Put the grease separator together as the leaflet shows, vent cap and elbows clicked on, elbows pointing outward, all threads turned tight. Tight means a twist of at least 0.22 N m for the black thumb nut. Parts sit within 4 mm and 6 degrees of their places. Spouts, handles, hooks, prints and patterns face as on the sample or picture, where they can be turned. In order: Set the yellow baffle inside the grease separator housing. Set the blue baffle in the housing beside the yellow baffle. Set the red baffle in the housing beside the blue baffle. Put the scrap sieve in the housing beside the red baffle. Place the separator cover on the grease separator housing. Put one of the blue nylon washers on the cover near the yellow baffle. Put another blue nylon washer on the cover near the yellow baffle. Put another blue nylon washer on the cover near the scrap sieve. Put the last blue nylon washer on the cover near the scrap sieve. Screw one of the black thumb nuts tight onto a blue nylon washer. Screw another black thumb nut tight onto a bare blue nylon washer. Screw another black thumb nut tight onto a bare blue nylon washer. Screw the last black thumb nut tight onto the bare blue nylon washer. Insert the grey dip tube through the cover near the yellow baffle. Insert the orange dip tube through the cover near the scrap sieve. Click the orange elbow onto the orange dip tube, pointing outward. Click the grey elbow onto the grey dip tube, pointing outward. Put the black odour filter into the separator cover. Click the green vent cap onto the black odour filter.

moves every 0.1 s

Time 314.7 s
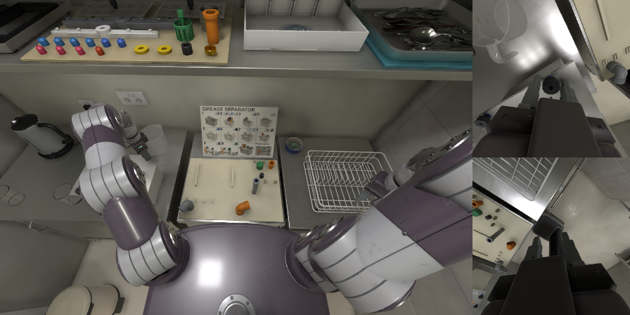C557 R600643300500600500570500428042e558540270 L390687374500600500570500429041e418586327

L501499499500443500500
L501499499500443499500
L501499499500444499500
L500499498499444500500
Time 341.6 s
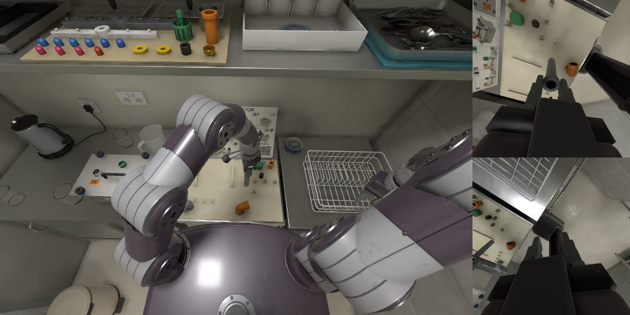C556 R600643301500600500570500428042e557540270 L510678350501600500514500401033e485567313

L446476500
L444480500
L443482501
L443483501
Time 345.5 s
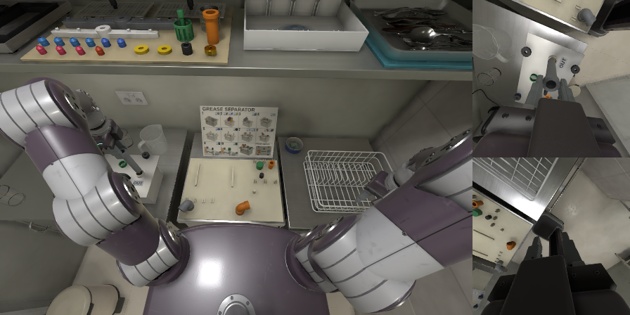C556 R600643301500600500570500428042e558540270 L390648351500600499514499401033e425554304

L499510495
L500508497
L500507499
L501506499
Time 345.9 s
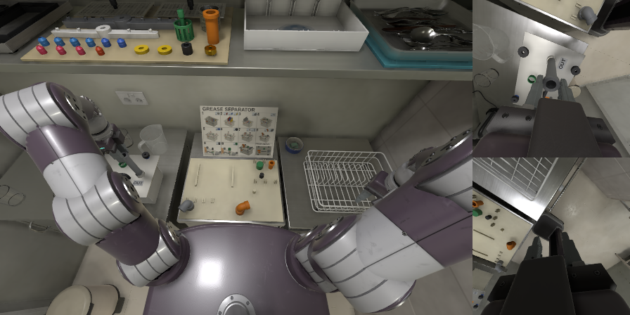C556 R600643301500600500570500428042e558540270 L390653350500600499514499401033e424556305

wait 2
L500499499
L500499499
L500500499
L500503499
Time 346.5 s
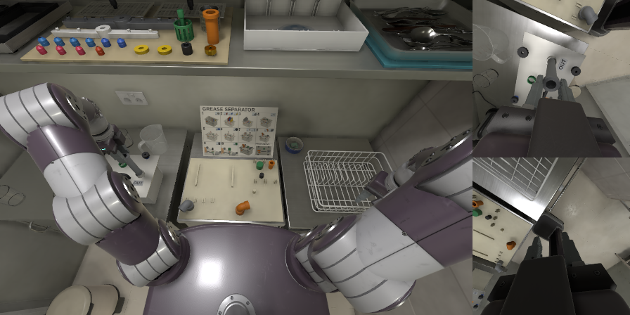C556 R600643301500600500570500428042e558540270 L390653350500600499514499401033e424556305

Re500501500 L500508499e497501505
L500510499
L500509499
L501505499
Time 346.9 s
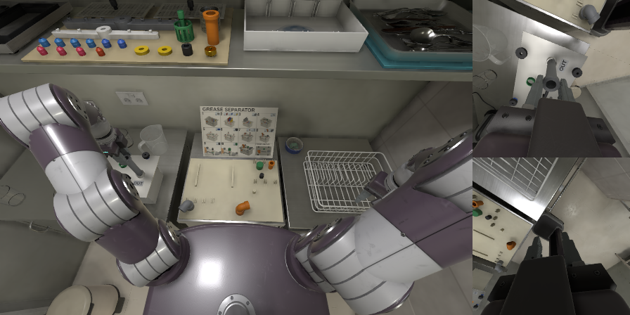C556 R601643301500600500570500428042e558541270 L390657350500600499514499401033e423558307

hold
hold
L500498499
L500501499
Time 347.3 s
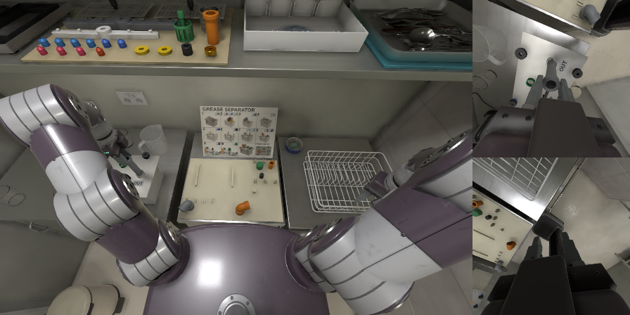C556 R600643301500600500570500428042e558541270 L390658350500600499514499401033e423558307

L500513499
L500527499
L500537499
L500541499
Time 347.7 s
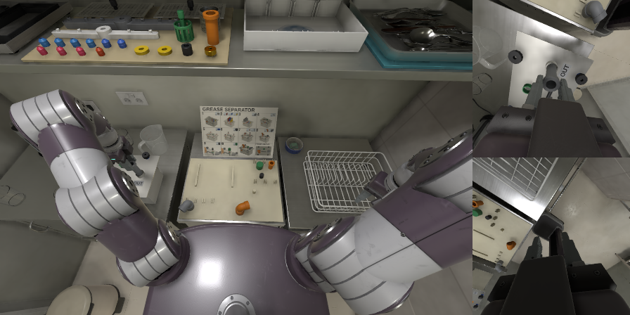C556 R600643301500600500570500428042e558541270 L390668350501600499514499401033e420563310

L500538499
L501532499
L501523499
L501515498
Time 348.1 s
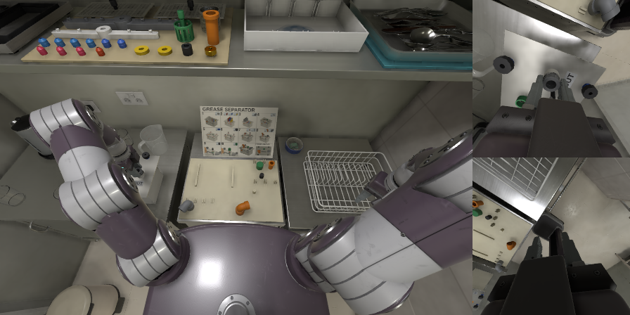C557 R601643300500600500570500428042e558541270 L390683350501600499513499401033e417572315

L500507498
hold
L500500499
hold
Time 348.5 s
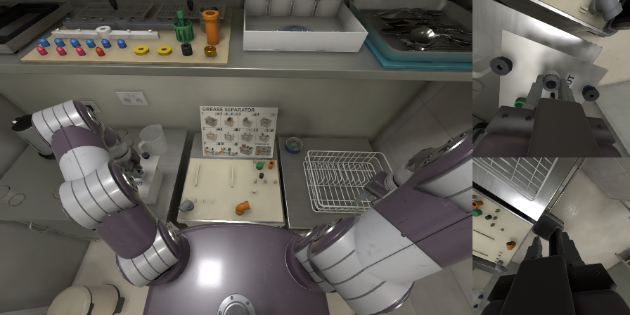C556 R600643301500600500570500428042e558541270 L389684350500600500513500401033e416573316

L500500499500500500511
hold
hold
hold
hold
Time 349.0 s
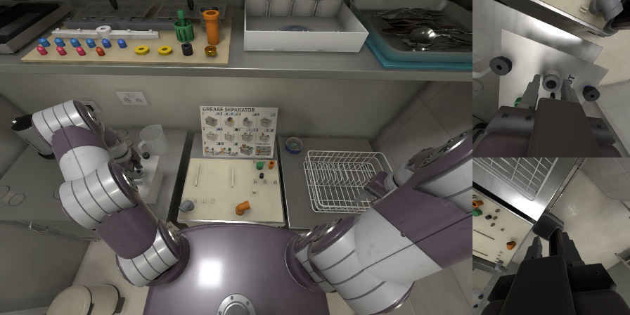C556 R600643301500600500570500428042e558541270 L390685350500600500513500401044e416573316

hold
hold
R494505510500500500508e505498507 L501487499e500501500
R487512522e505499507 L501474497e506482492
R481518533 L502461492
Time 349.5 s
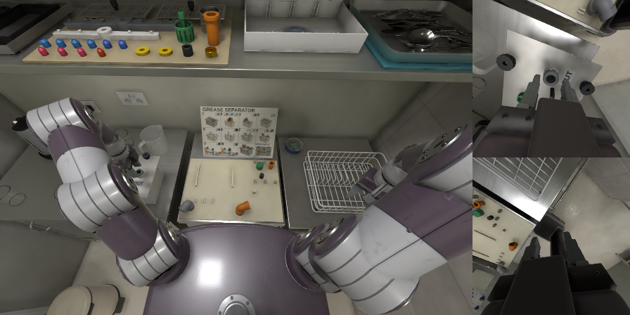C556 R597647307500600500570499428050e560542272 L390678349500600500513500401044e417570314

R477521539 L504456484
R475523542 L506455475
R475523542 L509459466
R474523543 L510463459
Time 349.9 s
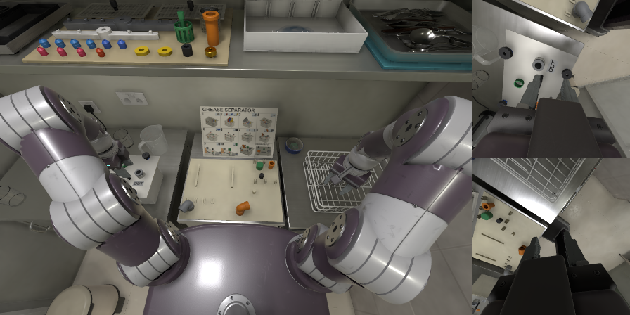C557 R586657324501600499570499428050e562546284 L392661338500600500514500401044e423556302

R474523543 L510467456
R473523543 L510472453500500500500
R473523544 L511475452
R474524544 L511477451
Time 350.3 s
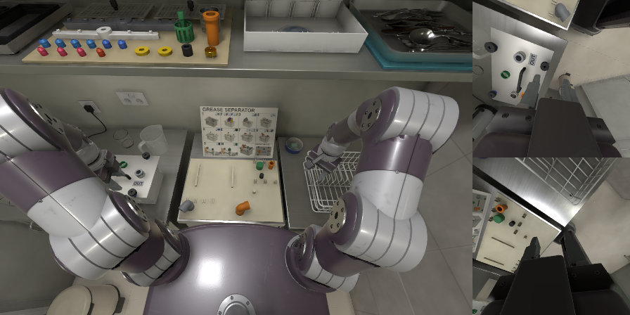C556 R575666343501600499570499428050e562554301 L397649320499600501514502401044e432545286

R474524543 L511480453
R474523544 L510485459
R474523544 L507489469
R474524544 L503494482
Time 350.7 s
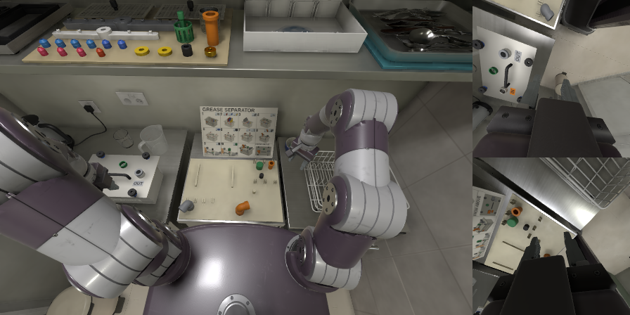C556 R566675359500600499570499428050e557565316 L400644306500600501514501401044e441540274

R474526544 L501498493
R474528543
R475531541
R478536537
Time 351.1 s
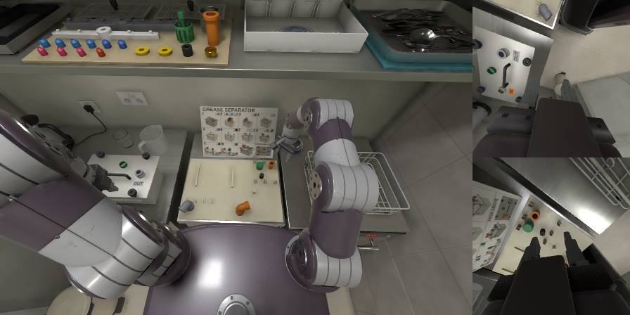C557 R554689378500600499570499428050e552580328 L401643304500600500514500401044e443540273

R481540532
R485545525
R489547518
R494542510
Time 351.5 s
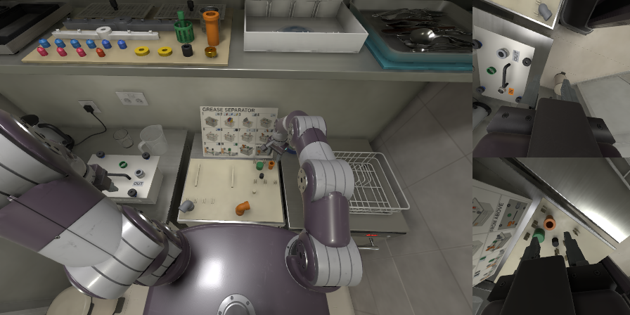C557 R548708388500600499570499428050e548601337 L401643304500600500514500401044e442540273

R498532503
R500518500
hold
hold
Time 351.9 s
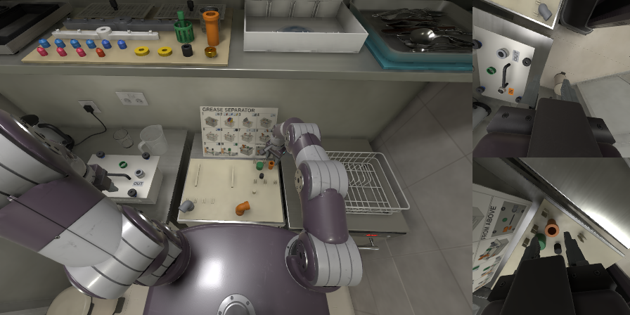C557 R548714388500600500570500428050e548609338 L401643304500600500514500401044e442540273

hold
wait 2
R501499499
R502499498
hold
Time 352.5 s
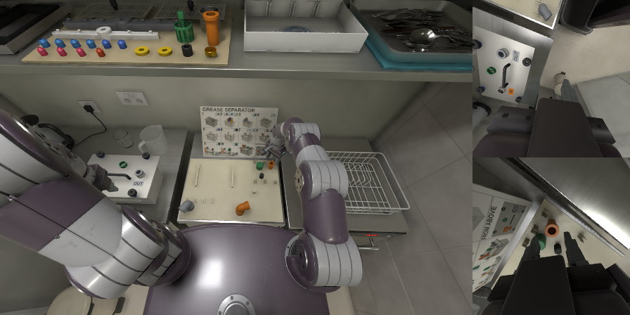C557 R548714388500600500570500428050e548609338 L401643304500600500514500401044e442540273

hold
hold
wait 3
R502511500
R503522501
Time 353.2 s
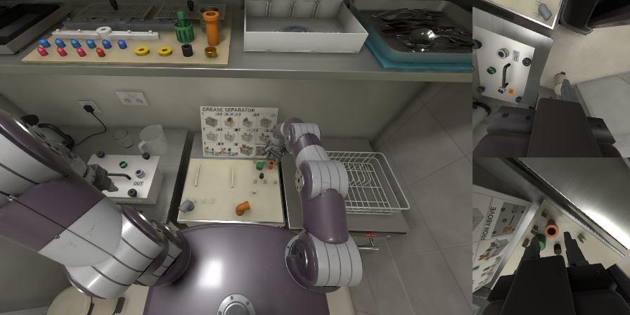C557 R548716389500600500570500428050e548610338 L401643304500600500514500401044e442540273

R503526500
R502521500500500500500
R501512499
hold
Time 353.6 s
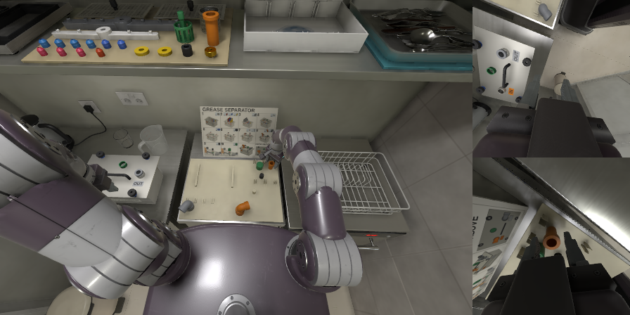C557 R549725389500600499570499428050e549620339 L401643304500600500514500401044e442540273

R500499499
hold
hold
hold
R501499499500500500460
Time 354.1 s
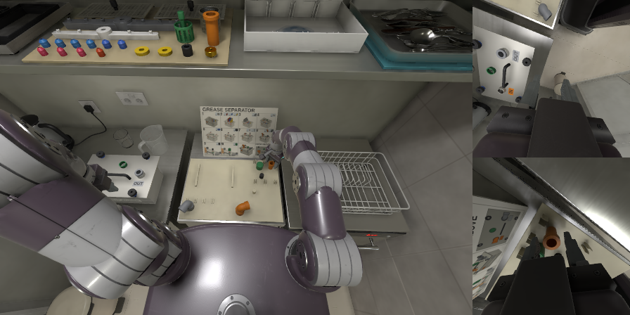C557 R549725389500600500570500428050e549620339 L401643304500600500514500401044e442540273

R501499499500500500460
R500499499500500500460
hold
hold
hold
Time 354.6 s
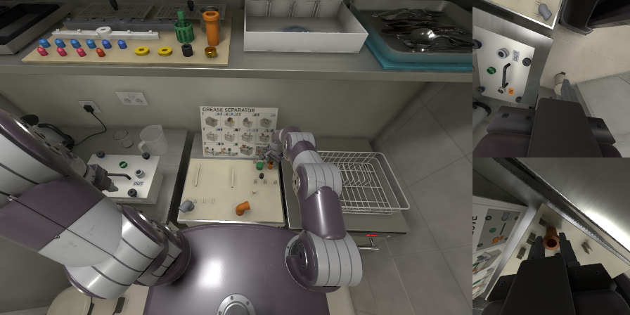C557 R549725389500600500570500428032e549620339 L401643304500600500514500401044e442540273

R500486499
R498471498
R491458495
R484453490
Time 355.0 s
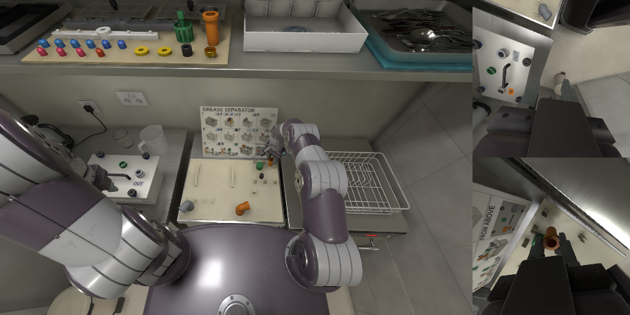C557 R547713388500600500570500428032e547610338 L401643304500600500514500401044e442540273

R476452486
R470455483
R466460482
R463463480
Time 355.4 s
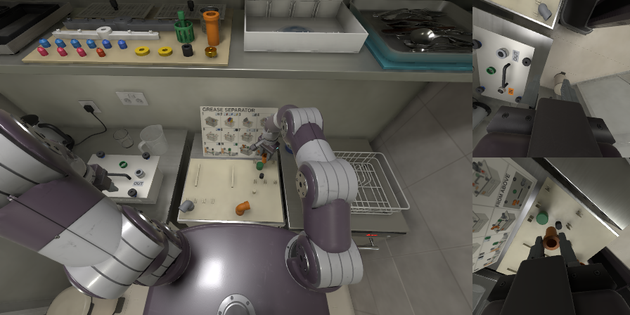C557 R536697383500600501570500428032e541591333 L401643304500600500514500401044e442540273

R461466479
R459469478
R458470477
R457472477
